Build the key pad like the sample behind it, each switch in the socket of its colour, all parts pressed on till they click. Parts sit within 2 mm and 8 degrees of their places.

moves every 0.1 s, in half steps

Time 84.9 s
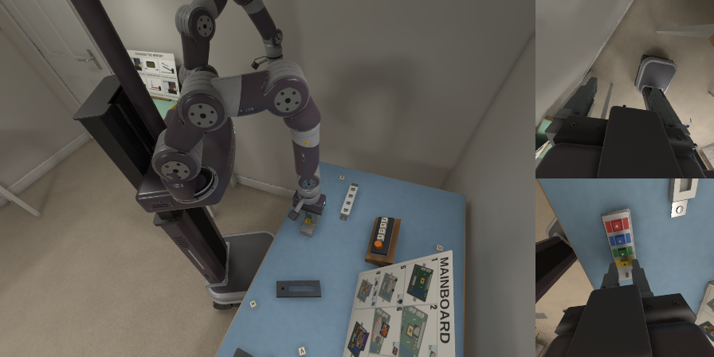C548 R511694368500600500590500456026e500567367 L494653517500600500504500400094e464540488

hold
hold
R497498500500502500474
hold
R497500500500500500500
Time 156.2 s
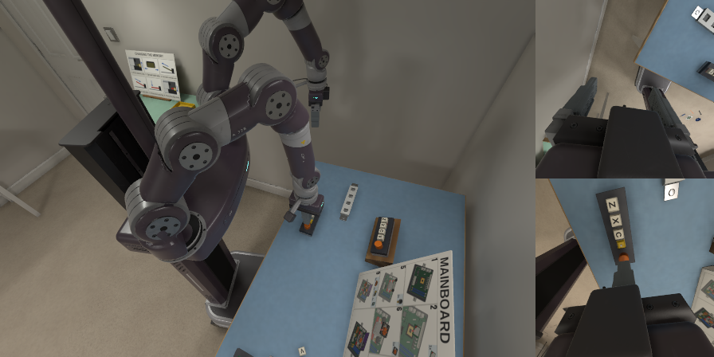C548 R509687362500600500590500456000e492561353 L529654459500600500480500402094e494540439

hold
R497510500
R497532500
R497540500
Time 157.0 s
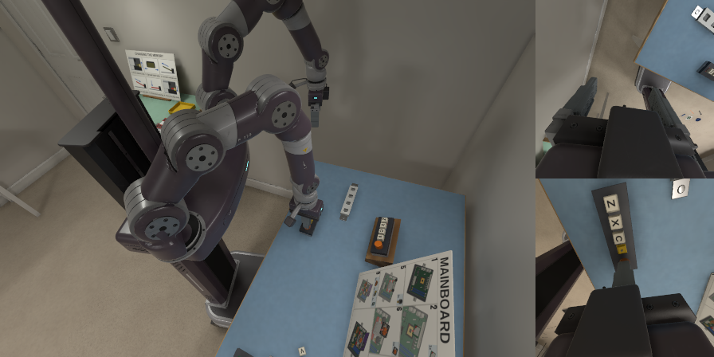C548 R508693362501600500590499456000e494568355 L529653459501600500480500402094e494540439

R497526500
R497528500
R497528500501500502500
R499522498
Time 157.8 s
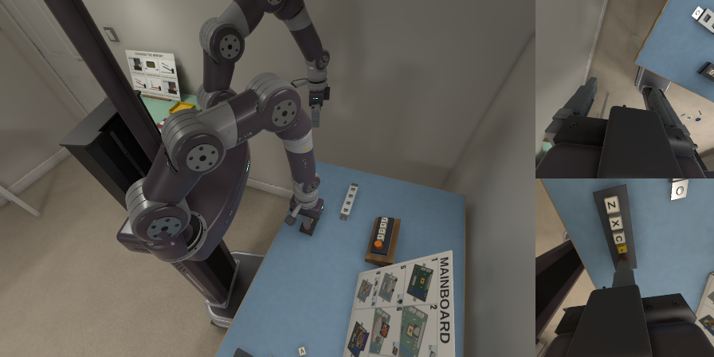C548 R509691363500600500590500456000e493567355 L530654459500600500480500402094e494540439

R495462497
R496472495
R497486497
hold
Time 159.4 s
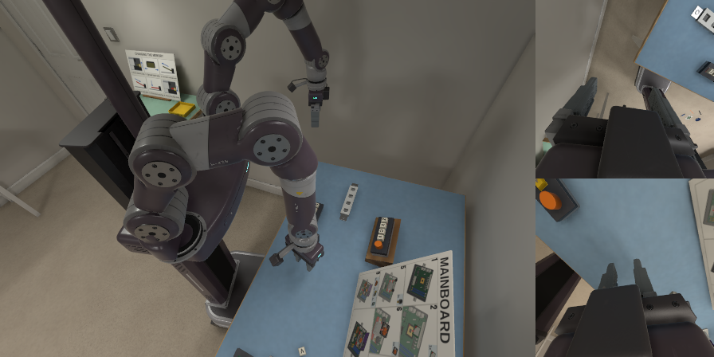C548 R503687324500600500568500426032e493560326 L529654459500600500480500402094e494540439

R480502392500528500500
R482502394500528500500
R480502392500530500500
R482500394500530500500
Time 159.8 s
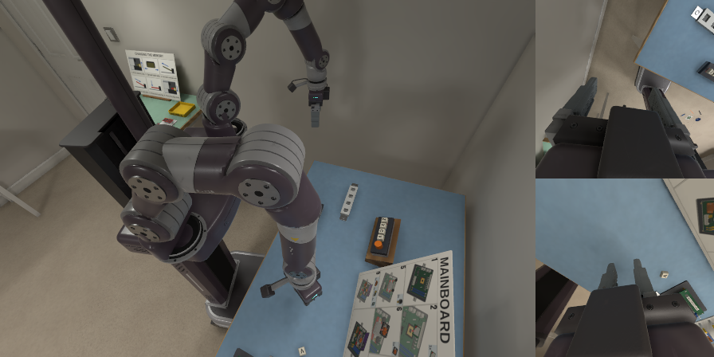C548 R499688303500600500551500414032e492560307 L529654459500600500480500402094e494540439

R482500394500530500500
R483500393500528500500
R484502394500528500500
R486512406500526500500
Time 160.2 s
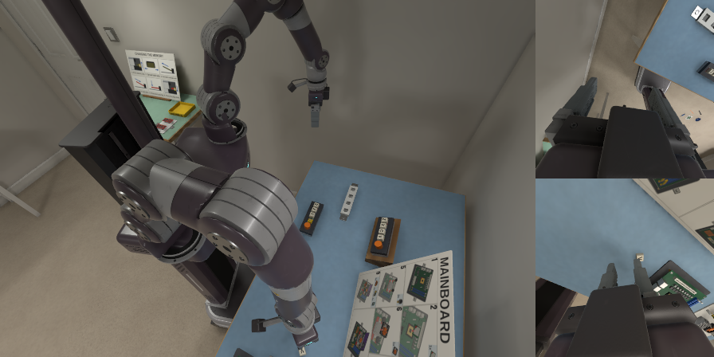C548 R495688282500600500532500405032e487561289 L529653459500600500480500402094e494540439

R491522423499522498500
R493530453499514498500
R496534477
R499522493
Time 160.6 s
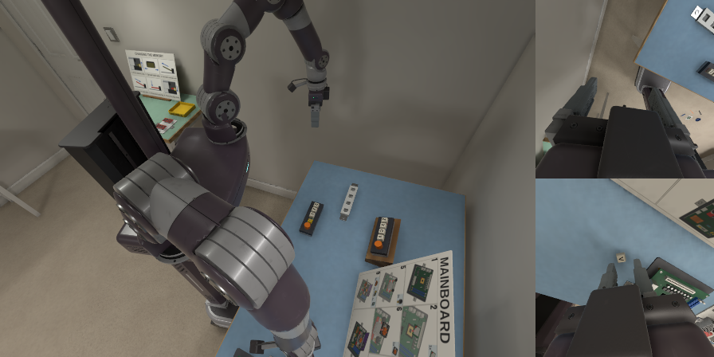C548 R494695273500600500524500403032e485568281 L529653459500600500480500402094e494540439

R499508498
hold
hold
R499510508
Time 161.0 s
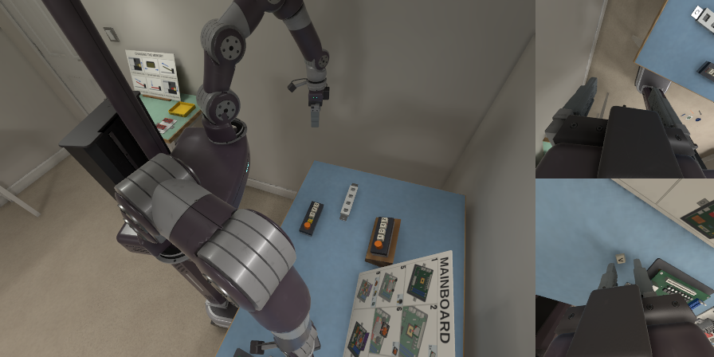C548 R494696273500600500524500403032e485569281 L529653459500600500480500402094e494540439

R501522513500502500500
R501528510
R501528504e501530502 Le501500502
R498522501
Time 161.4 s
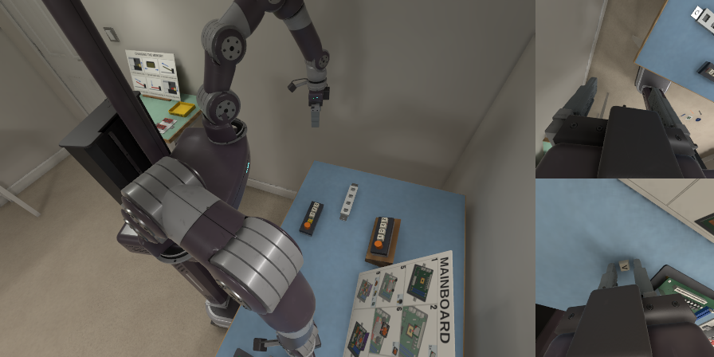C548 R495702275500600500524500403032e487574281 L529654459500600500480500402094e494540439

R497516500
hold
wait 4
R498500501
hold
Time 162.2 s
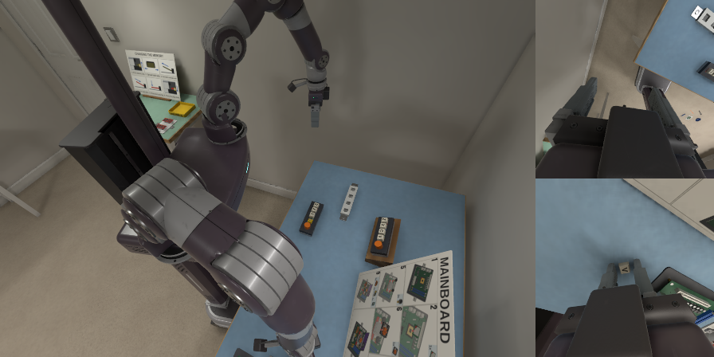C548 R495703275500600500524500403032e487576281 L529653459500600500480500402094e494540439

hold
R498502501500500500468e494504505 Le501500502
hold
hold
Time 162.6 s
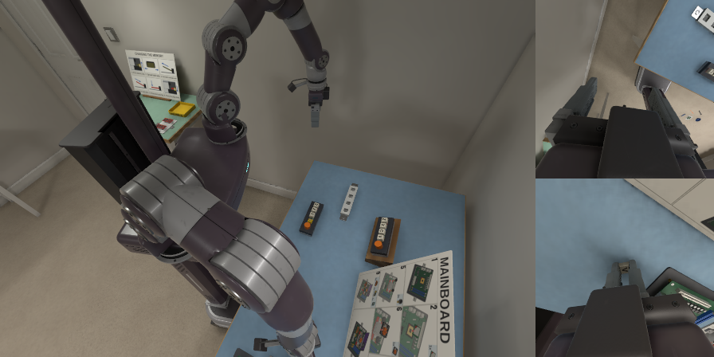C548 R495703275500600500524500403017e486577282 L529654459500600500480500402094e494539439

hold
R499496498
R499490498
R497480500
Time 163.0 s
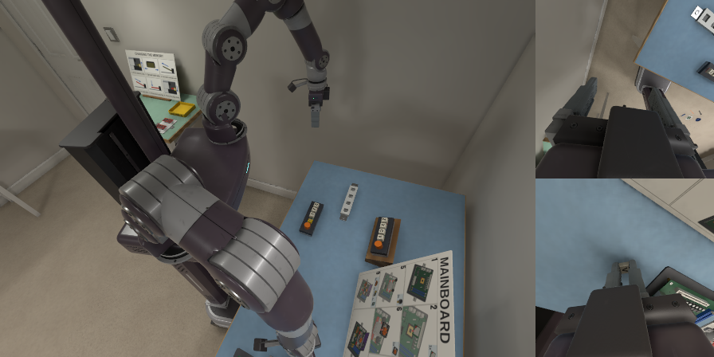C548 R495702275500600500524500403017e486576282 L529653459500600500480500402094e494539439

R497470500
R498458504500498500500
R501442513500494500500
R505442539500486500500
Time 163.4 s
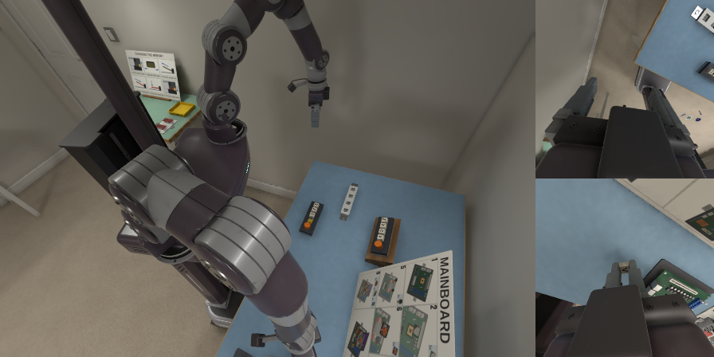C548 R495692277500600499527499404017e484568284 L529653459500600500480500402094e494539439

R509456574500478500500
R514474602500472500500
R517488610503470500500
R517496613503470500500
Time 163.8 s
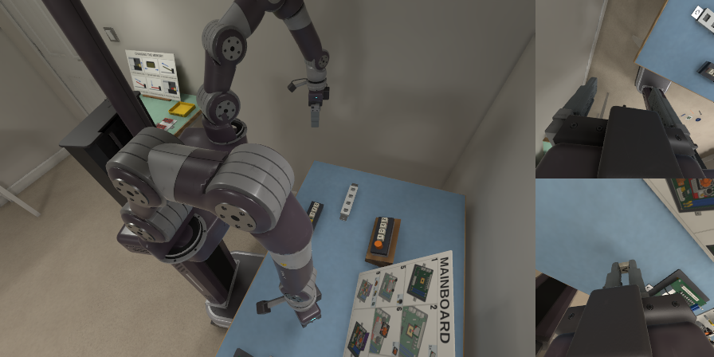C548 R499687297500600500545500411017e487561299 L529654459500600500480500402094e494539439

R517498613503470500500
R517496613500470500500e519498595 Le499500498
R519494613500470500500
R519496613500470500500
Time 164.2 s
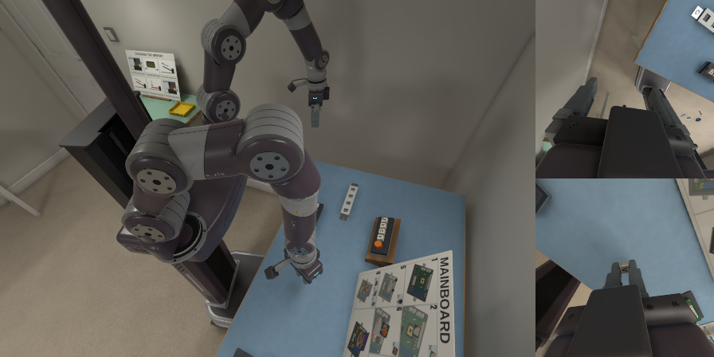C548 R502687320500600500563500422017e493560318 L529654459500600500480500402094e494540439

R522496613500472500500
R521494612500472500500e485502590 Le500498500
R521492612500470500500e476504585
R519494613500470500500e478506581
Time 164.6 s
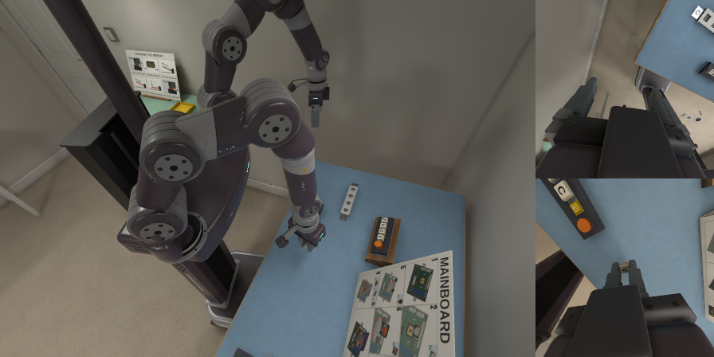C548 R507686343500600499578499437017e492560337 L529654459500600500480500402094e494540439

R515496614503470500500e485510577
R514500607503472500500e486514566 Le501502502
R514504594503474500500
R509514574502480499500
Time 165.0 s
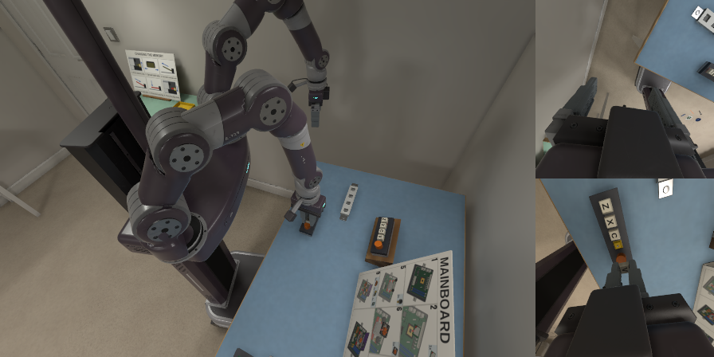C548 R510687364500600499588500453017e489563351 L529654459500600500480500402094e494540439

R507524547
R503524524502496499500
hold
hold
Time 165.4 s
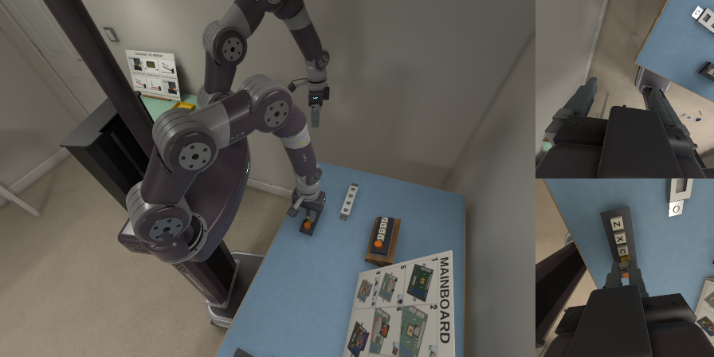C548 R511691368500600500590499456017e490568356 L529654459500600500480500402094e494540439

hold
R497500500
hold
R500508500500498500500
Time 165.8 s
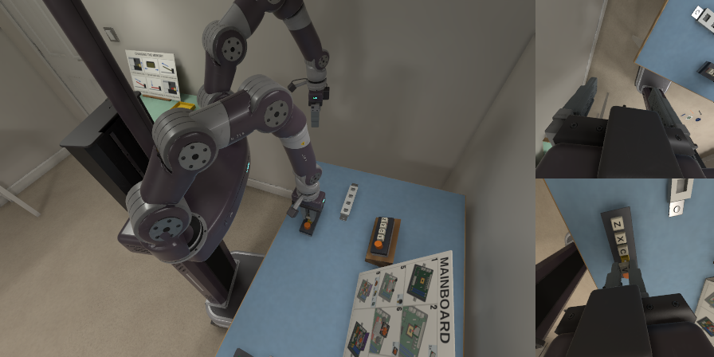C548 R511691368500600500590499456017e490568356 L529654459500600500480500402094e494540439

R500516500
R500520500
R499518498
R499516498
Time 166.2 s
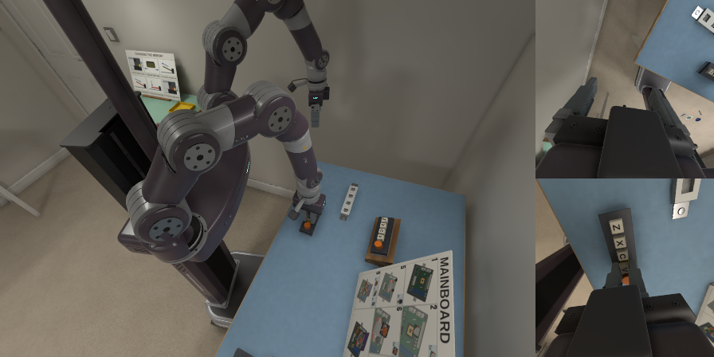C548 R511695368500600500590500456017e491571357 L529654459500600500480500402094e494540439

R497514497
R497514497
R499514498
R497518500
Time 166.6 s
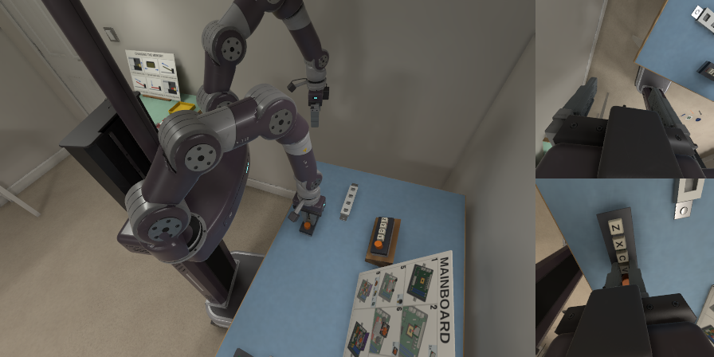C548 R511697368501600500590499456017e492573357 L529653459500600500480500402094e494540439

R497524500
hold
R497518500501500502500
R497510500
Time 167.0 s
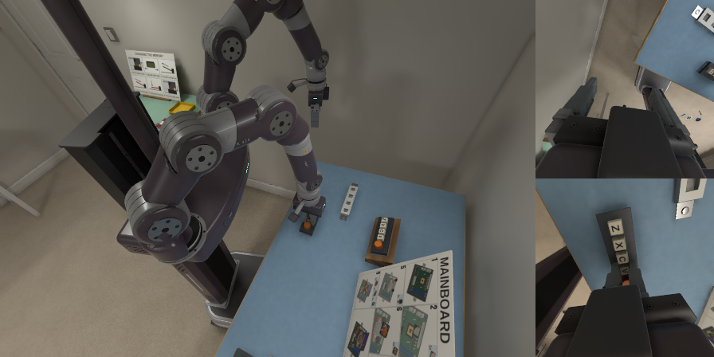C548 R511698368500600500590500456017e492574357 L529654459500600500480500402094e494540439

R497502500
hold
hold
hold
R497500500500498500540
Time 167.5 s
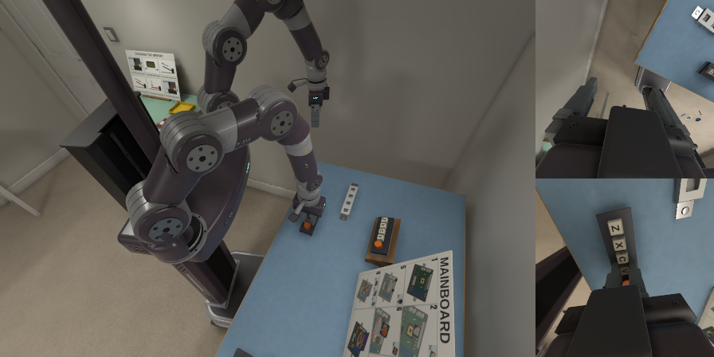C548 R511698368500600500590500456017e492574357 L529654459500600500480500402094e494540439

R497500500500498500540
R496502498500500500539
hold
R499498498
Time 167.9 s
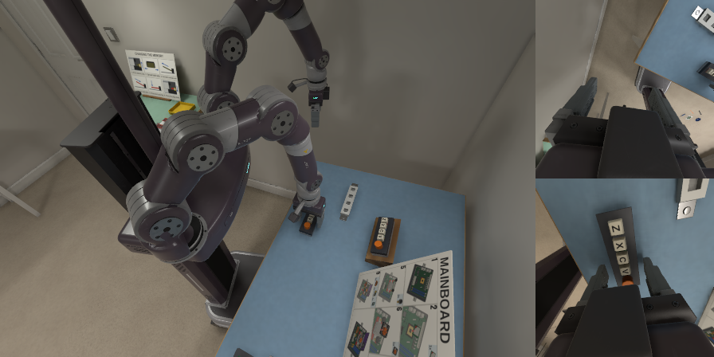C548 R511698368500600500590500456065e492574357 L529654459500600500480500402094e494540439

hold
R499492498
R499486498
R497478500
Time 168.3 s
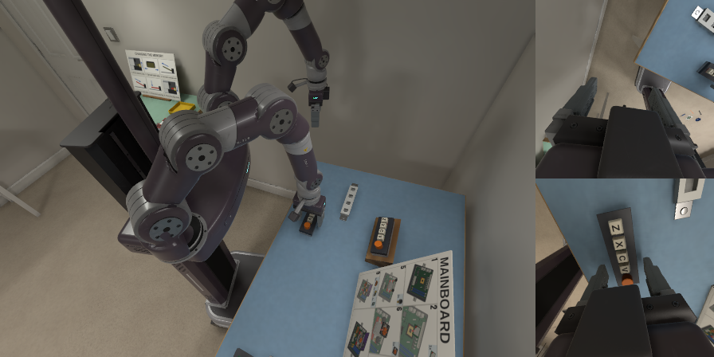C548 R511696368500600500590500456065e491573357 L529654459500600500480500402094e494540439

R497472500
R495462494
R490452482
R483446465
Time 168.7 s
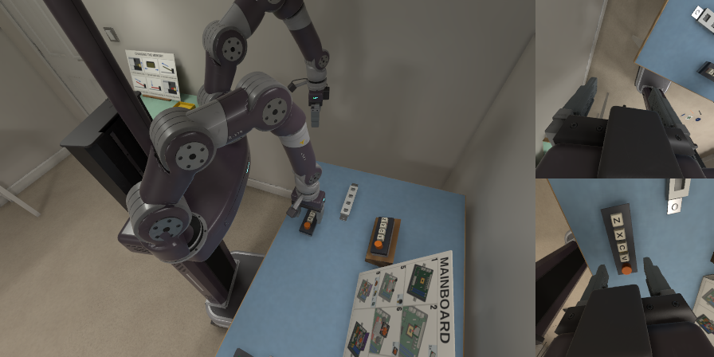C548 R510688366500600500590500457065e489566355 L529654459500600500480500402094e494540439

R474444446
R470446438
R470454441
R475464450
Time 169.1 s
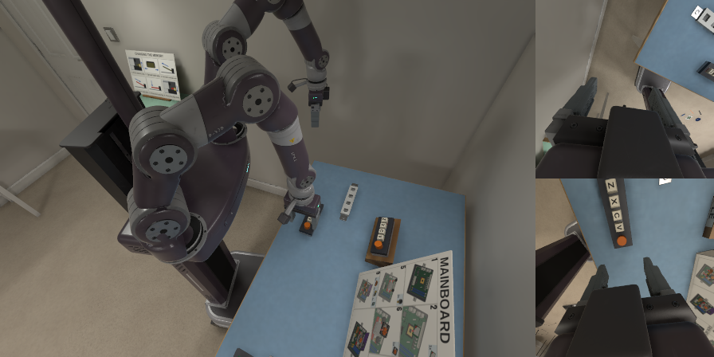C548 R505677355501600500590500456065e485554347 L529654459500600500480500402094e494540439

R480472459
R485482473
R491492487
hold
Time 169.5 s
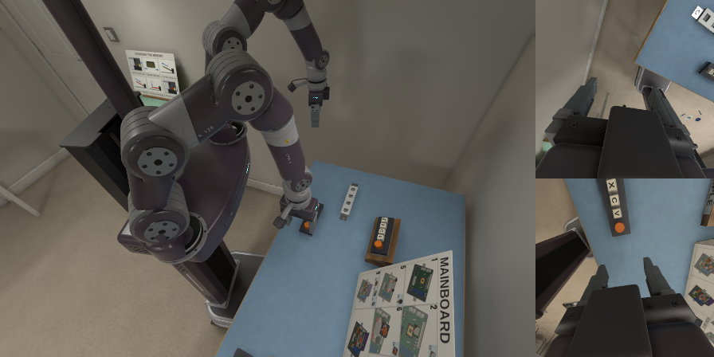C548 R502674351500600500590500456065e482550342 L529654459500600500480500402094e494540439

hold
hold
hold
hold
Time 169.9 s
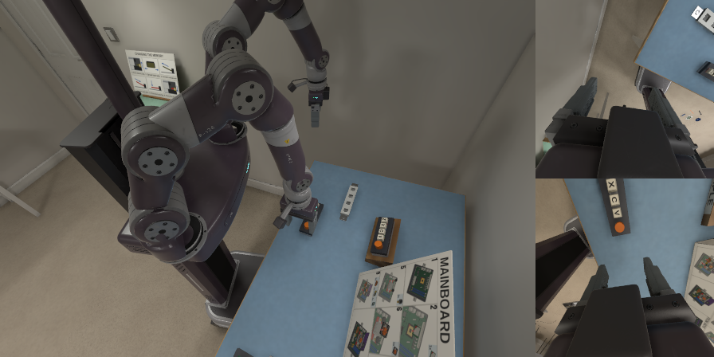C548 R502674350500600500590500456065e482550342 L529654459500600500480500402094e494540439

hold
hold
hold
hold
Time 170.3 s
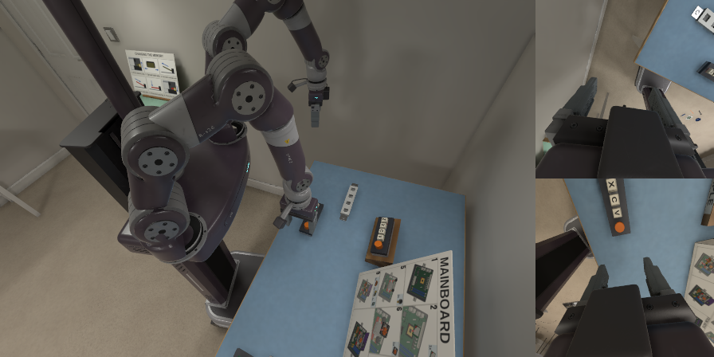C548 R502674350500600500590500456065e482550342 L529654459500600500480500402094e494540439

done
